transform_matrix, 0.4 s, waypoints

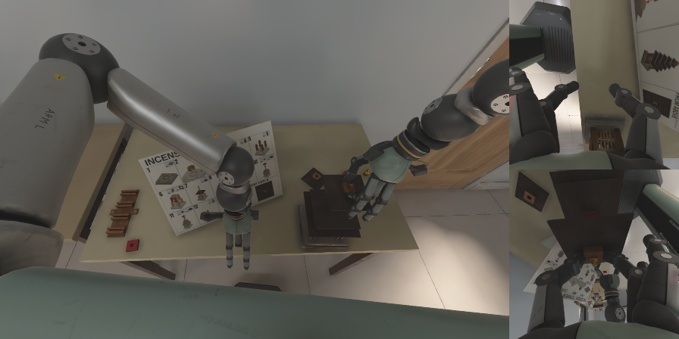R 412 -211 286, -6 36 -93, -100 -9 3, 22, tips 0 -21 144, 23 78 145, 0 19 146, -23 78 145. L 334 68 113, 0 0 -100, 100 7 0, 46, tips 0 33 145, 23 -100 132, 0 -31 147, -23 -103 129. Base. Camera 126 5 741, 57 5 -82, 9 -100 0
right matrix: 0.073 -0.996 -0.059 0.412 -0.927 -0.089 0.364 -0.211 -0.368 0.028 -0.929 0.286; gripper: 0.022; thumb: 0.000 -0.021 0.144; index: 0.023 0.078 0.145; middle: 0.000 0.019 0.146; ring: -0.023 0.078 0.145
left matrix: -0.069 0.998 -0.001 0.334 0.998 0.069 -0.002 0.068 -0.002 -0.001 -1.000 0.113; gripper: 0.046; thumb: 0.000 0.033 0.145; index: 0.023 -0.100 0.132; middle: 0.000 -0.031 0.147; ring: -0.023 -0.103 0.129
base: 0.000 0.000 0.000

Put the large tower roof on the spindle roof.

right matrix: 0.064 -0.996 -0.058 0.413 -0.927 -0.081 0.366 -0.211 -0.369 0.030 -0.929 0.235; gripper: 0.007; thumb: 0.000 -0.008 0.140; middle: 0.000 -0.002 0.138; ring: -0.023 0.077 0.145
left index: 0.023 -0.103 0.128
